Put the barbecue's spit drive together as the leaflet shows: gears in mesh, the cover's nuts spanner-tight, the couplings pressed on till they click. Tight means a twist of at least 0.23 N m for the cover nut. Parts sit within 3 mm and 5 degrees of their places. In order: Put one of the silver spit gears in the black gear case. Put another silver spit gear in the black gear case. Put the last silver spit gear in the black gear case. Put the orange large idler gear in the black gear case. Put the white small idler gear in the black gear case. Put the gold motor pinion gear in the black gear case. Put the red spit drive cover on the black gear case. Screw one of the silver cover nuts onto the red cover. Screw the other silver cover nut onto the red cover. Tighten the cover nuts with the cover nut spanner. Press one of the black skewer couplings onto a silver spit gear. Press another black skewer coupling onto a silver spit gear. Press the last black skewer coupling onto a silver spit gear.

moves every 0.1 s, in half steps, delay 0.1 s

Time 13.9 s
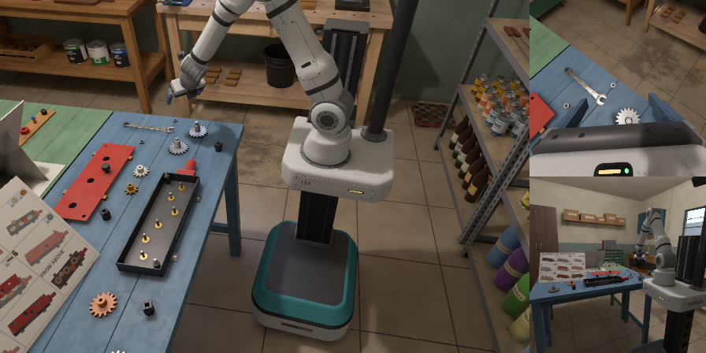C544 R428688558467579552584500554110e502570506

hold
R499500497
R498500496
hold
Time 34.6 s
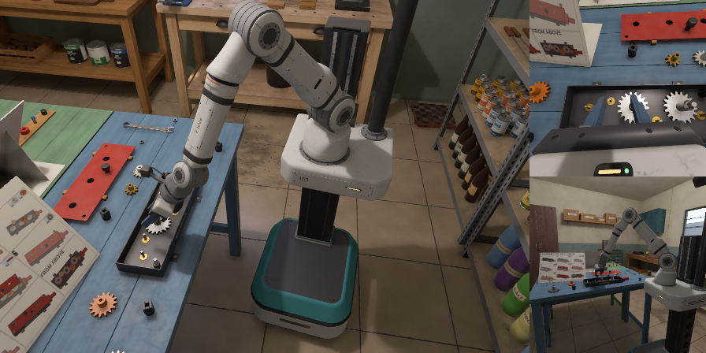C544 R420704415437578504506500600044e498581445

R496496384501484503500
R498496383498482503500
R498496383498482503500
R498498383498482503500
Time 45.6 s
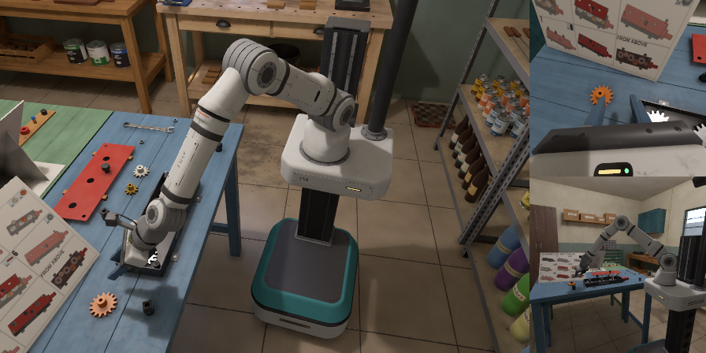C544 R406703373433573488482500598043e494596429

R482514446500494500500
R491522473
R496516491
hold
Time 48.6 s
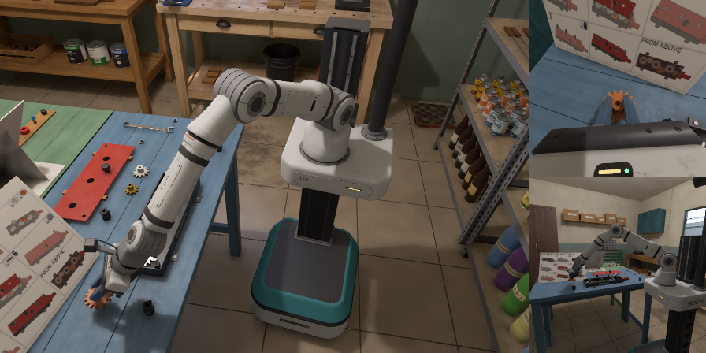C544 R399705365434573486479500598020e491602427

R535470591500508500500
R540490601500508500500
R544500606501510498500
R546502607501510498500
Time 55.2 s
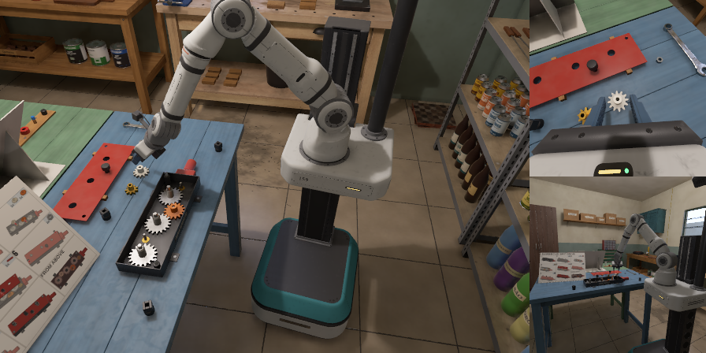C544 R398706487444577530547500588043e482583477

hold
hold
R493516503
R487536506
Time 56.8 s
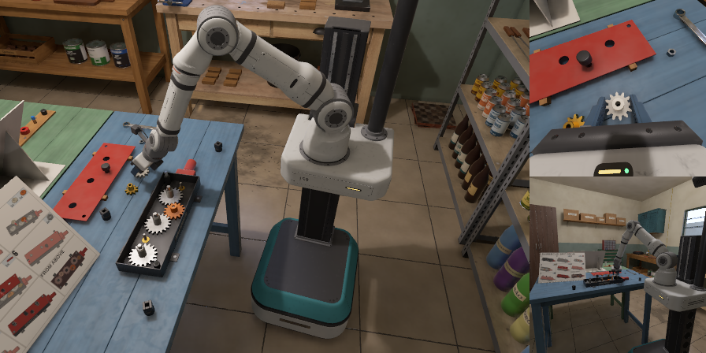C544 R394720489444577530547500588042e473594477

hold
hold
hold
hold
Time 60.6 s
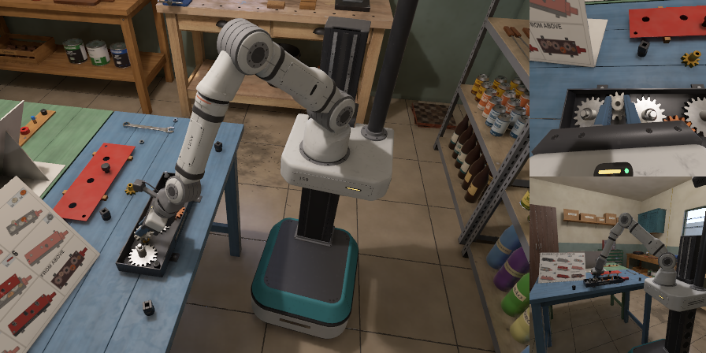C544 R414713416436577505508500600021e491589442

R500510500
R500510500
R500510500
R500512500
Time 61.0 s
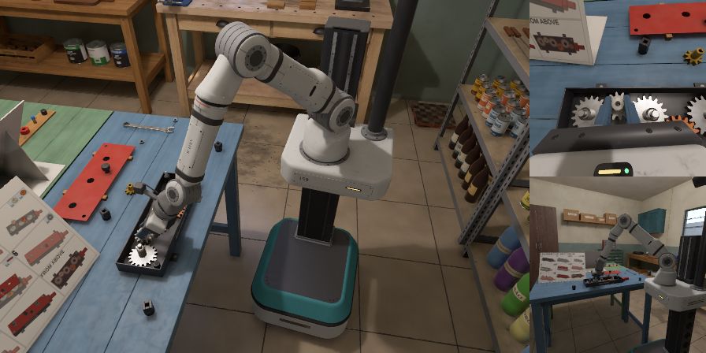C544 R414715416436577505508500600021e490590441

R500510500
R500510500
R500510500
R502510501
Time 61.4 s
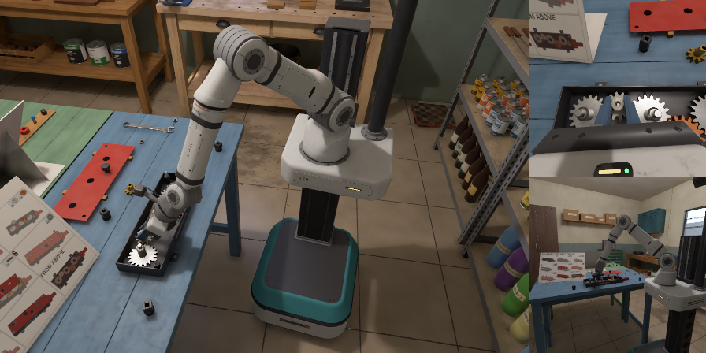C544 R414717416436577505508500600021e489592440

R502508501
hold
hold
R500502500498500499510
R500502500498500499509
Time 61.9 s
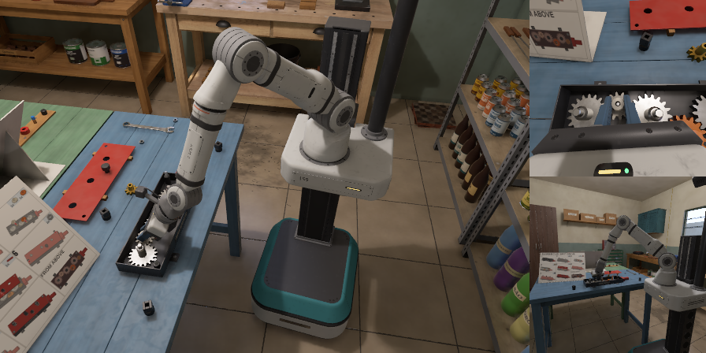C544 R414718416436577505508500600021e488592440

hold
hold
R500496500
R500476500
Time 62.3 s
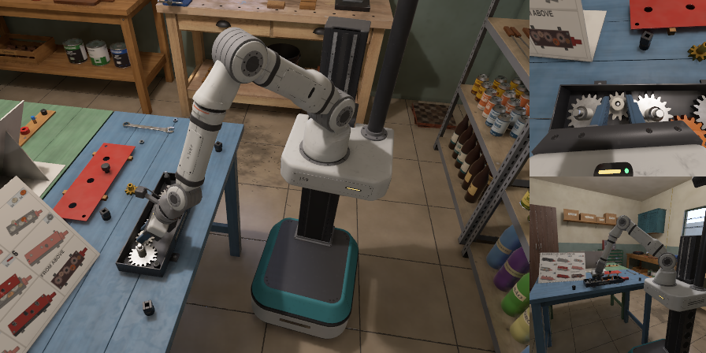C544 R414719416436577505508501600030e488592440

R500454504500500500510
R493434522500502500500
R485430543500506500500
R471448572500512500500
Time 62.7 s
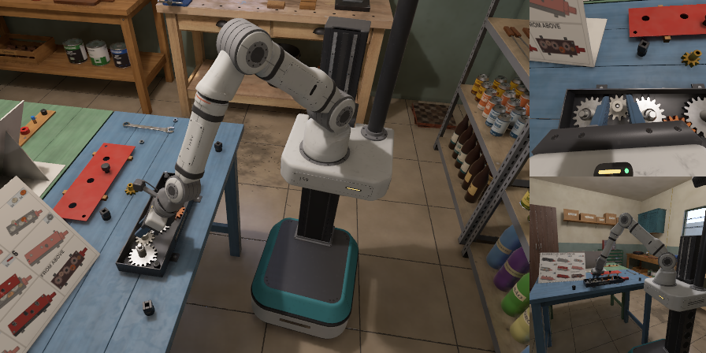C544 R413709418436577505509501600037e492585446

R464474594502516501500
R460492607502516501500
R461494610502516501500
R461494610500518500500
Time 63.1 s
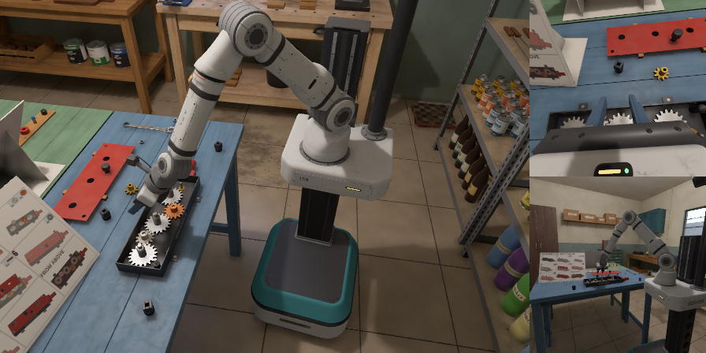C544 R406704437437577512519501598040e490582456

R460492607500518500500
R461494606500516500500
R466496599502516501500
R476510572
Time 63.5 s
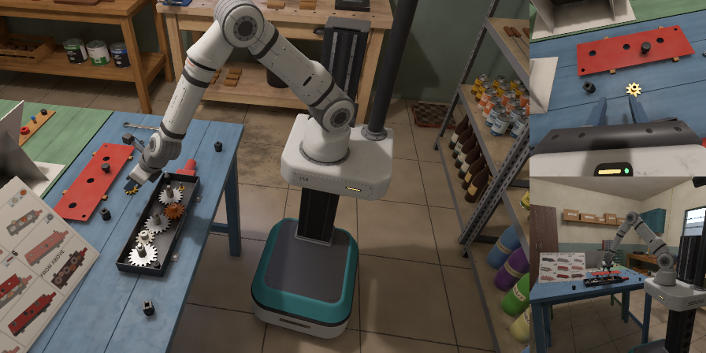C544 R398703458439577519530501595040e485582466

R484522540500506500500
R493522515
R498508503500502500500
hold
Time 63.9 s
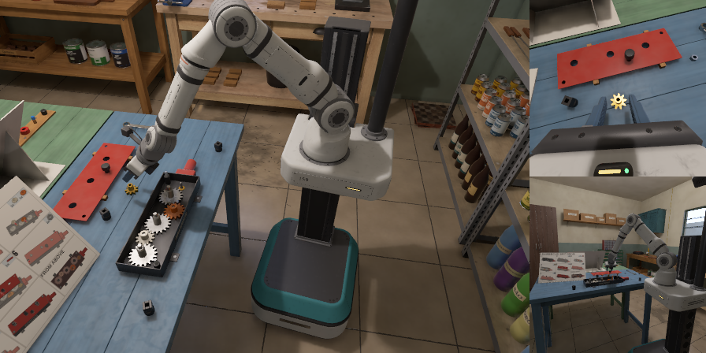C544 R395706466440577521534501594040e482585468

hold
hold
R493520503502500501500
R485540505
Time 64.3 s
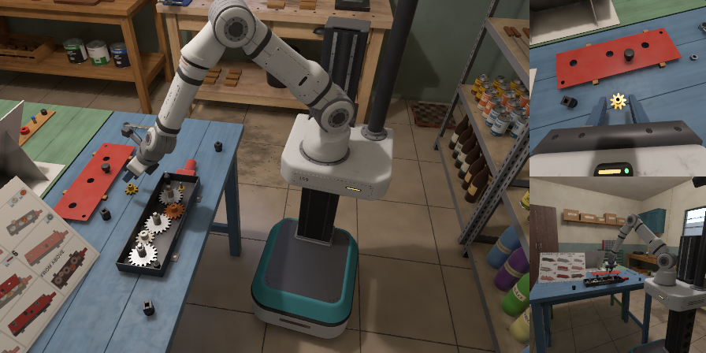C544 R395706466440577522534500594040e482585468

R480552506
R482548505
R488542504
R491534504
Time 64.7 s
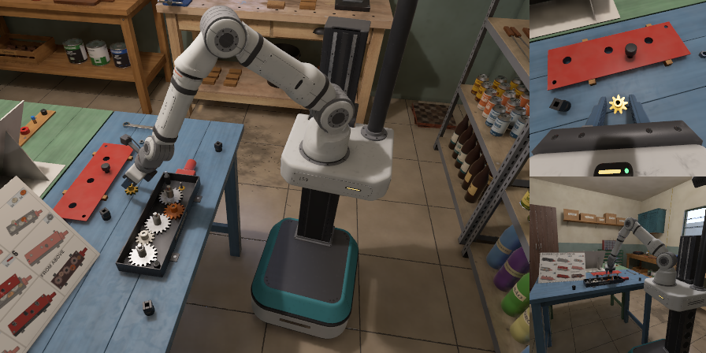C544 R392716467440577522534500594040e475593467

R493520503
R499508502
hold
R501500498502500501468
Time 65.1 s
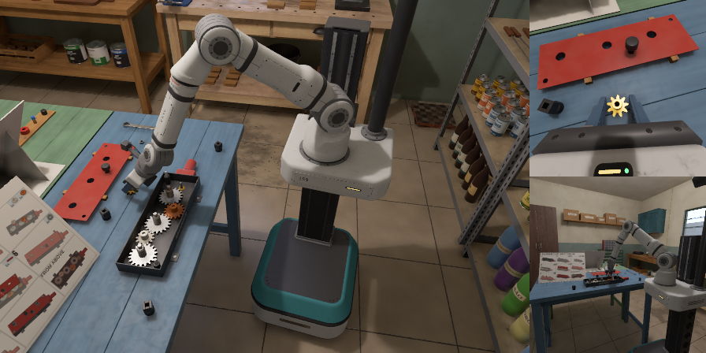C544 R391719468439576522534500594040e473595467

hold
R500500500500500500500
hold
hold
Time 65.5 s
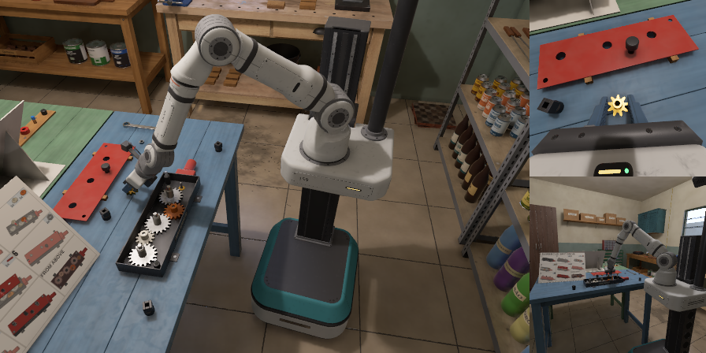C544 R391719467439576523535500594026e473595467

hold
hold
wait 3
R500474500
R501448498
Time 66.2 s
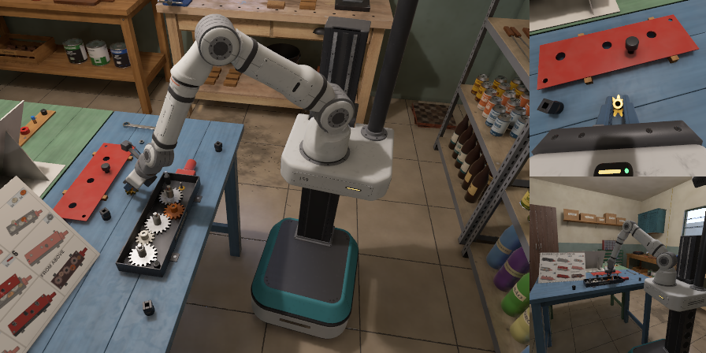C544 R391719467439576523535500594017e474594467

R504420500
R514414500
R541424502500502500500
R576448503
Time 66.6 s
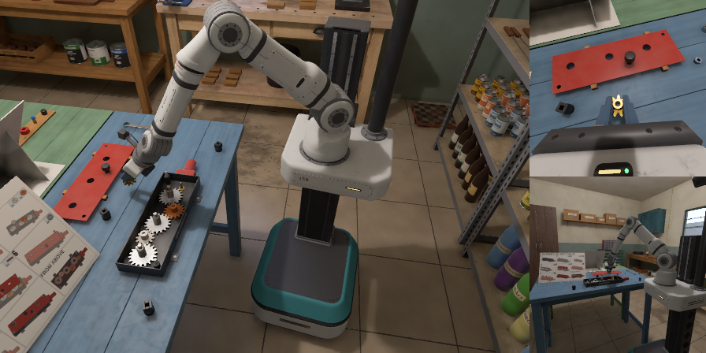C544 R393704467439576522534500594017e484583469

R603476506500502500500
R615492509500504500500
R618502508
R614506506501504498500
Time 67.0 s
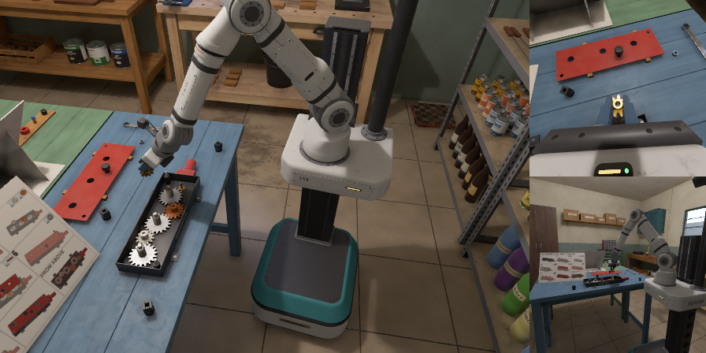C544 R413699469439576523536500593017e495574469

R596522506
R572538505
R540550504500502500500
R519550500
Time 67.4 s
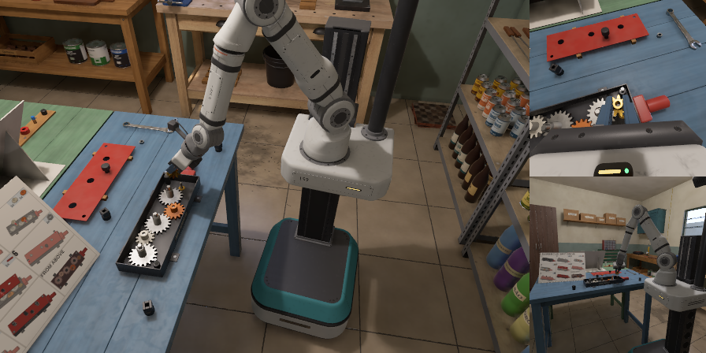C544 R431704470440576525538499593017e496574466

R506532499
hold
hold
R500500500
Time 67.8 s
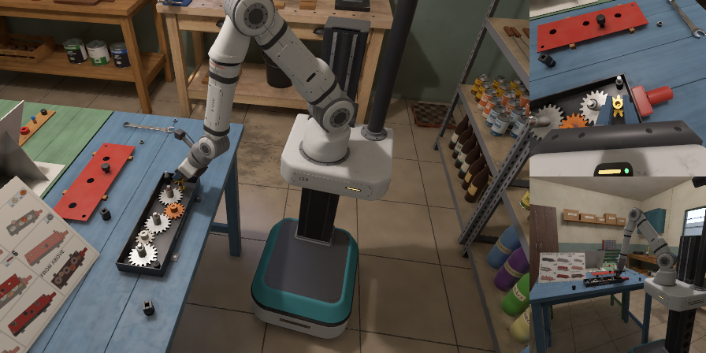C544 R432710470440576525538500592017e493576465

hold
R499502502
R499504502
R499508502499498502500
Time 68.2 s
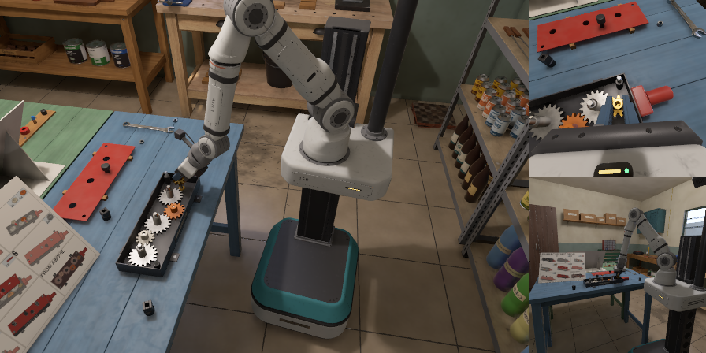C544 R432710470440576525538500592017e492577465

R500512500
R502512501
R500510500
R498510499
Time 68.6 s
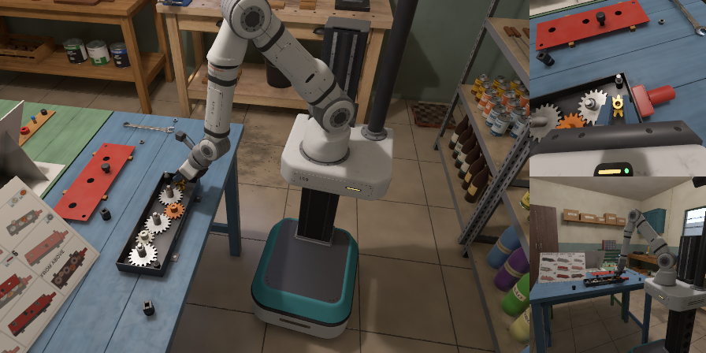C544 R432712470440576524537500593017e490578465

R498510499
R500510500
R500510500
R498510499
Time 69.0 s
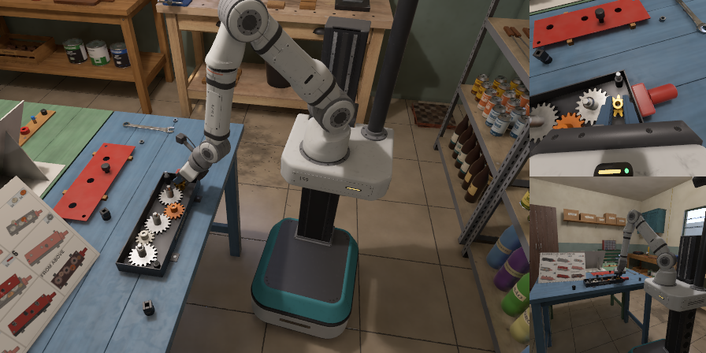C544 R432715470440576524537500593017e489580464

R498510499
R500512500
R498512499
R498510499
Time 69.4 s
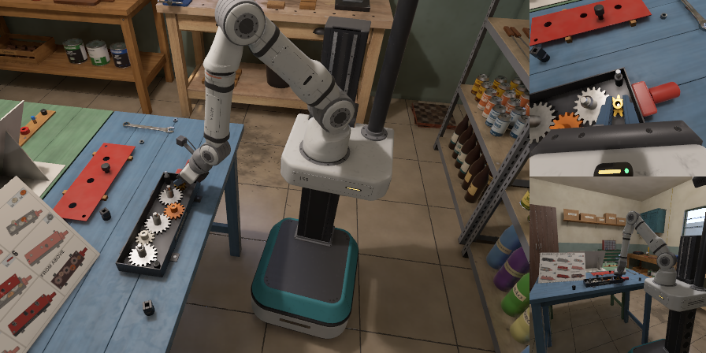C544 R432717470440576524537500593017e487582463

R498510499
R498508499
hold
hold
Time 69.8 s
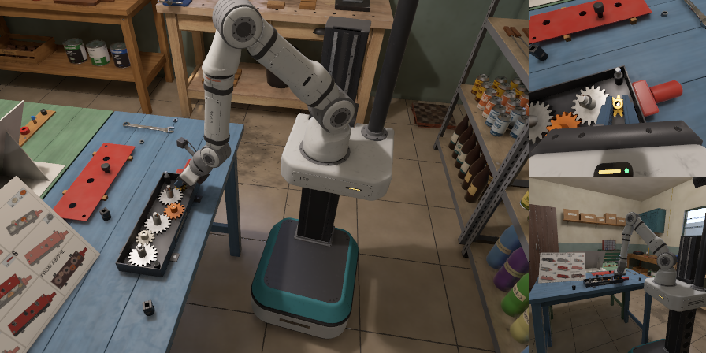C544 R432718470439576524537500593017e486583463

R498500499500500500500
hold
hold
hold
R500500500
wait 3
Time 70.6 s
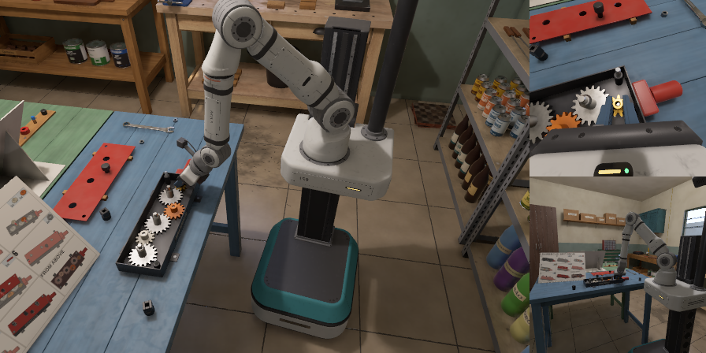C544 R432718470439576524537500593017e486583463

R500500500500500500510
R500500500500500500509
hold
hold
R500494500
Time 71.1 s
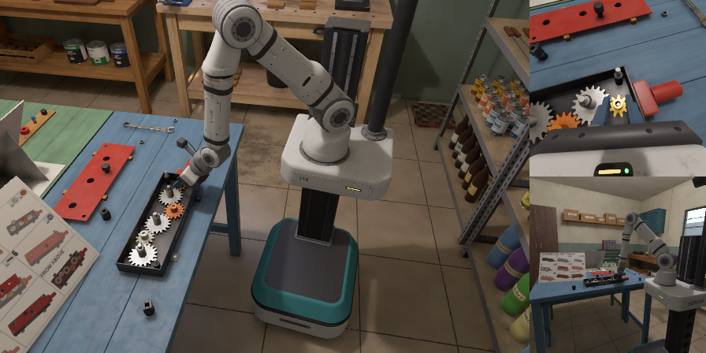C544 R432718470439576524537500593026e486583463

R500478500
R494458501500502500522
R477440507500504500500
R451436514500508500500
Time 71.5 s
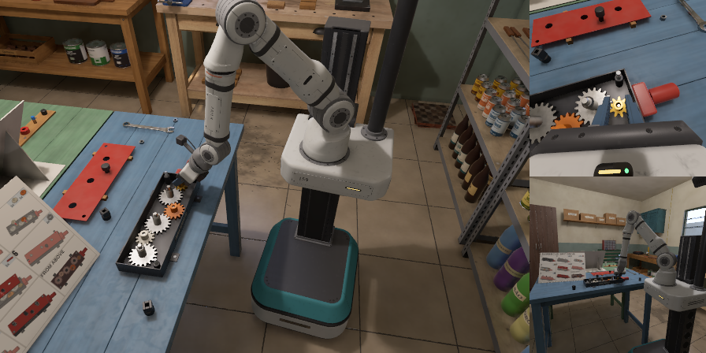C544 R431713470440576525538500592026e491578465

R421454521500514500500
R400480527500518500500
R389496529502520501500
R389498529502520501500
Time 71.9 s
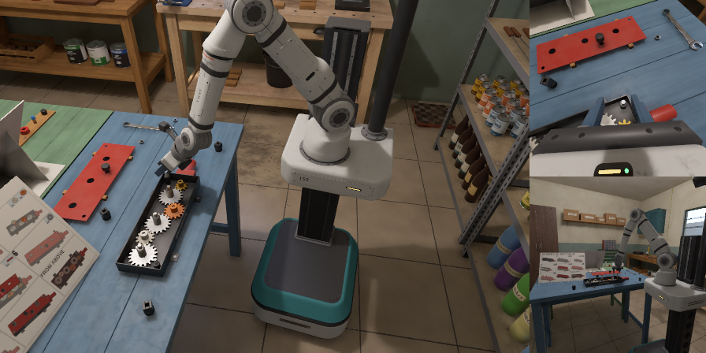C544 R415705474442576530547500588048e488579469

R390496528502518501500
R389496529502518501500
R389498529502520501500
R389498529501520503500
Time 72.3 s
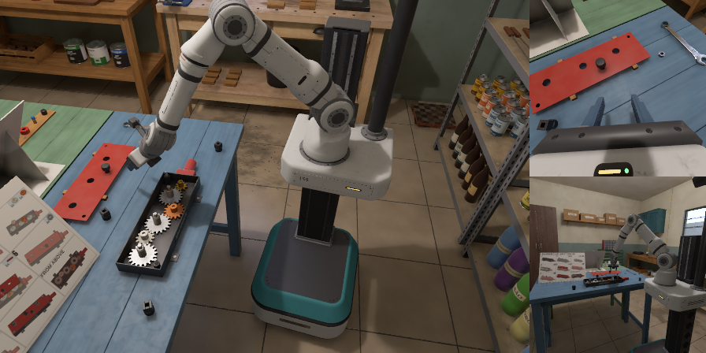C544 R392704480447575539558499581048e478588471

R393498527501518503500
R401500525502516501500
R430514517500512500500
R460524510500508500500
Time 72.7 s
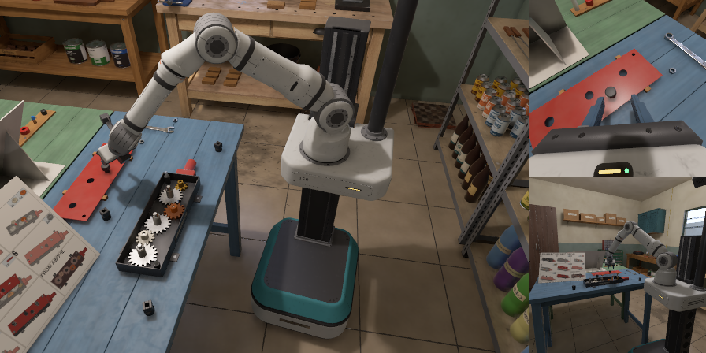C544 R372704485452575545568499573048e468601472

R485520505
R496506502501500503500
hold
hold
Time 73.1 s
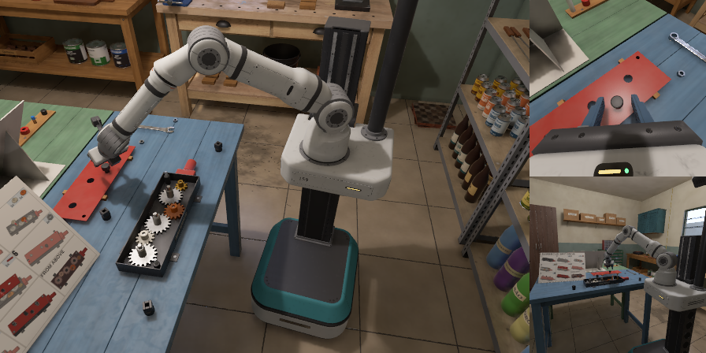C544 R368708486452575546570500572048e467604472

R499502502
R493514503
R489528507500498500500
R486536508
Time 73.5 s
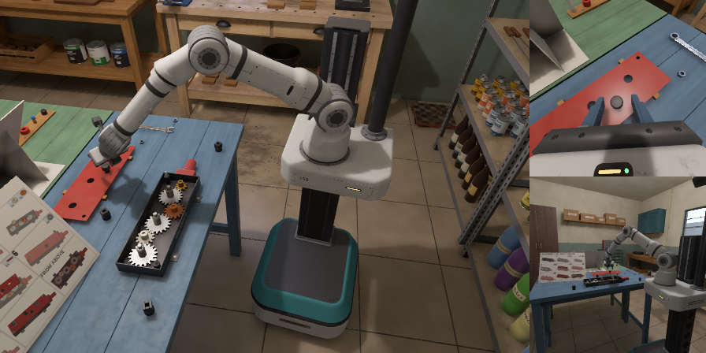C544 R368709487452574546569500572048e465606472

R487536509
R491532506
R495530504
R496518502
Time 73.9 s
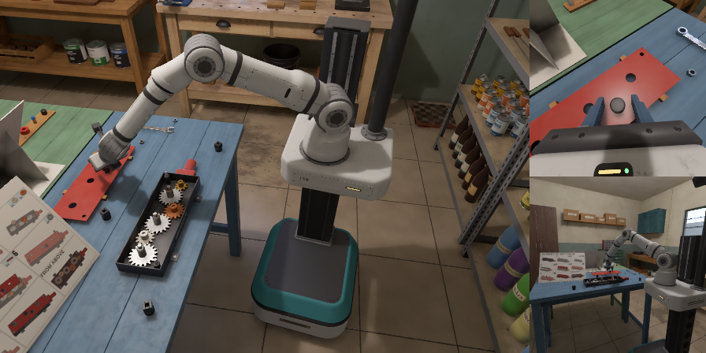C544 R366716488452575546569500573048e462611473

hold
R500498500
R502500501500498500466
R500500500
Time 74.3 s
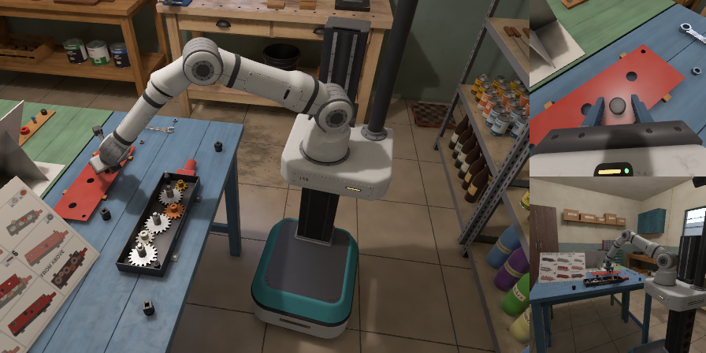C544 R365718488452575546569500573048e462612473

hold
hold
hold
hold
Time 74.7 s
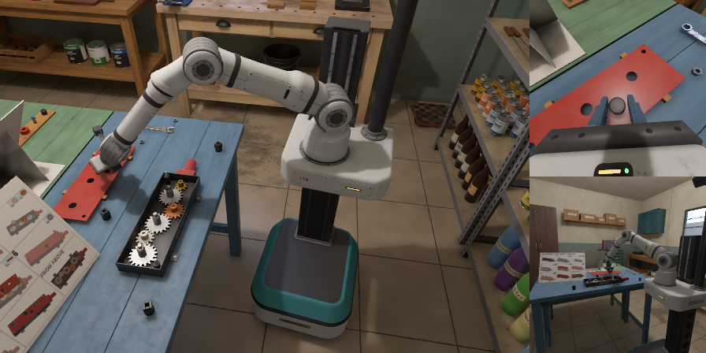C544 R365718488451575545568500573028e462612473

hold
hold
R500474500
R503448499
R507416497
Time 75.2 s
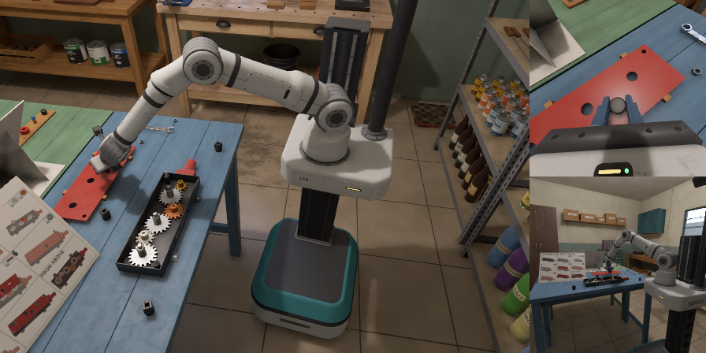C544 R365715489452575546568499573027e464609473

R520410491
R548422481
R579446469
R602470463
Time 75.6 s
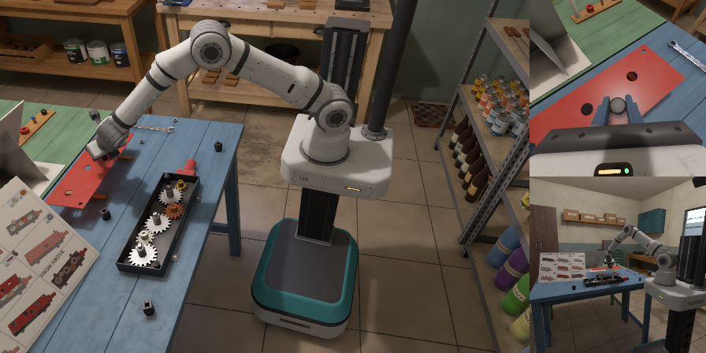C544 R372700486451575545568500573027e472595472

R609482458
R612488457500502500500
R613488456
R612490455
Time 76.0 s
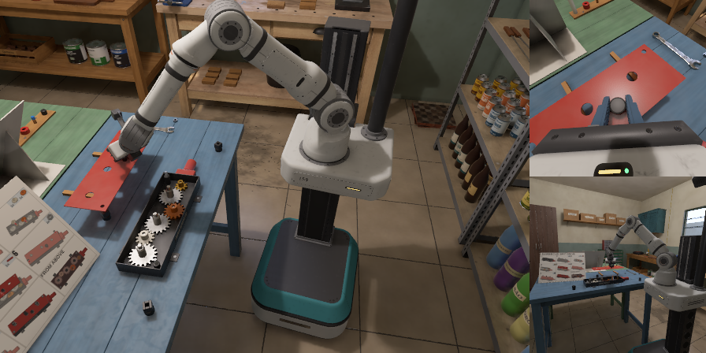C544 R393696478451574546568500573027e484583467

R609492451
R603496442
R594500430
R581508414
